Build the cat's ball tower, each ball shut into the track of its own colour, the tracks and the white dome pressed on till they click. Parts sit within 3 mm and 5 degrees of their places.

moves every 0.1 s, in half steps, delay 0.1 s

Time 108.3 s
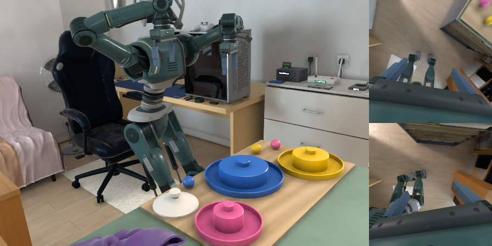C519 R478549565500600500455500411110e406514556 L546568611500600500455500411110e561521684

hold
B501499499
B503496498
B505492496
B508488494
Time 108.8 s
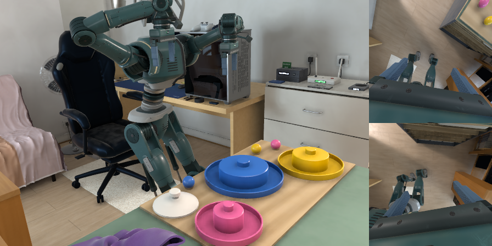C519 R478549564500600500455500411110e406514555 L546568611500600499454500411110e561521683

B511485492
B514481490
B516478488
B518475486
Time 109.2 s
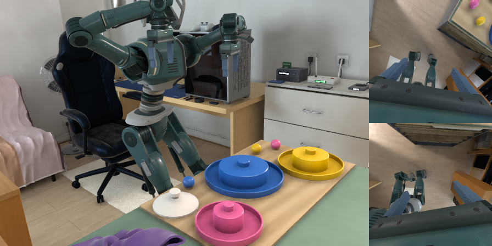C519 R476549554500600500452500412110e404514548 L546568599500600499452500412110e562521673

B519472485
B521469484
B523467483
B524465481
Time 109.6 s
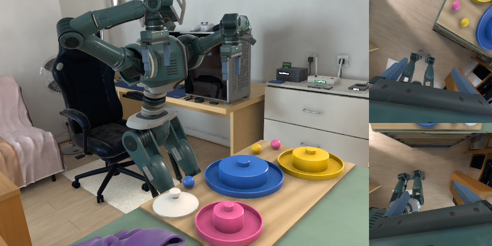C519 R473549538500600500448500414110e401514536 L544568579500600500448500415110e564521653

B525464480
B526463480
B526462480
B526462480
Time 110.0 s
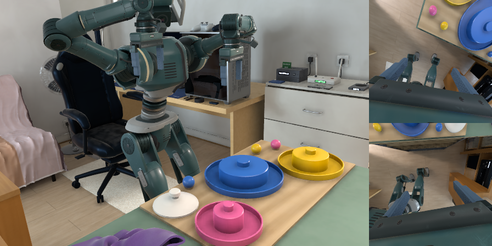C519 R467549518500600500443500418110e395514521 L541568554500600500443500418110e566521628

B526462480
B526462480
B526463480
B525465481
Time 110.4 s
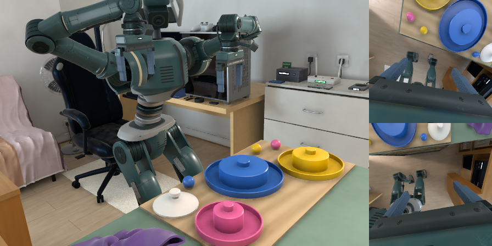C519 R460549497500600500438500421110e389514504 L537568529500600500438500422110e565521601

B523466482
B522468483
B520471485
B518474486
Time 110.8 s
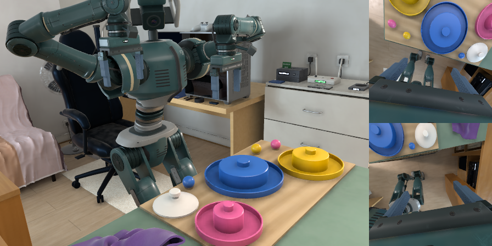C519 R454549482500600500434500425110e382514490 L532568510500600500434500425110e564521576

B516476487
B515479489
B512483491
B509487493
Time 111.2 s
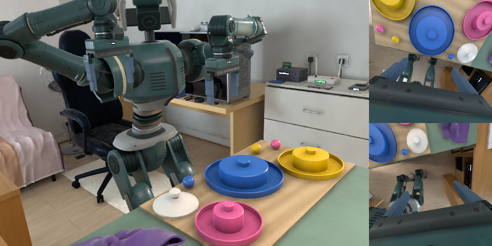C519 R448549468500600501431501427110e377514481 L527568492500600500431500428110e562521559

B507491495
B505495497
hold
hold
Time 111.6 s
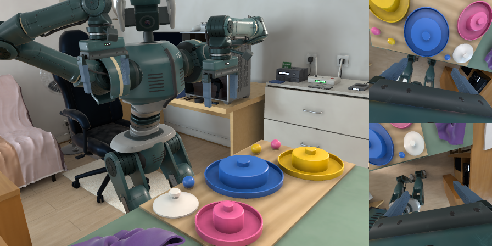C519 R446549464500600501430501428110e375514477 L525568487500600500430500429110e561521552

hold
hold
hold
R492528496500502500460 L525514504500500500460
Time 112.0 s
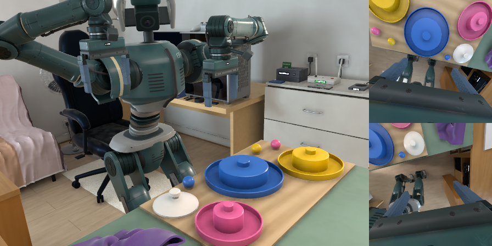C519 R446549464500600500430500428110e375514477 L525568487500600500430500429110e561521552

R485558493500506500460e482550483 L554528509500498500460
R479582488500510500460e471556495 L576542512500496500460
R475598488500512500460e468554507 L589548514500496500460
R477604489500514500464e468540517 L597550518500496500460
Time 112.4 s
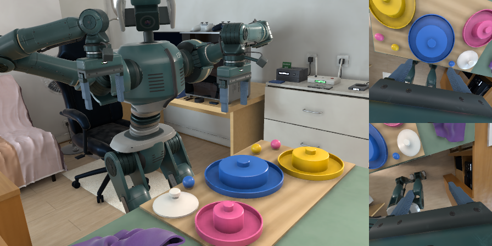C519 R442564462500600501426501432083e371523475 L538575489500600500431500428083e566525556

R482606489500514500500 L597550518500496500500
R489608491500516500500e487514513 L597552518500496500500
R502604493498518501500e503512490 L596552516500494500500
R529596499498518501500e526534451 L596552516500494500500
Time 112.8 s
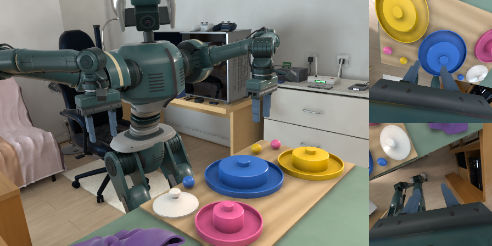C519 R439587460501600501419501441052e366529478 L559586493499600499433499425048e575532565

R555582507500518500500 L594550516501494497500
R572554511500516500500 L587548514
R576528512500516500500 L578544511500496500500
R584516516500516500500e599650426 L577544514500496500500
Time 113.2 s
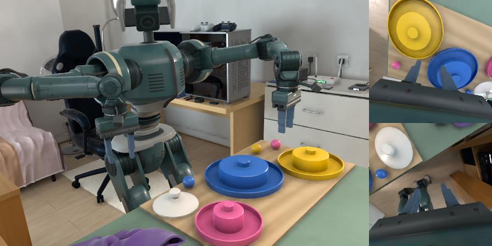C519 R452603462500600500412500452052e374545463 L579597496500600500436500423048e579539570

R598510519500516500500e629622437 L583550514499496498500
R606510521498516501500e639582448 L581552515
R607520523500516500500e627544463 L565544512500498500500
R603530522499514498500e609514473 L542528507
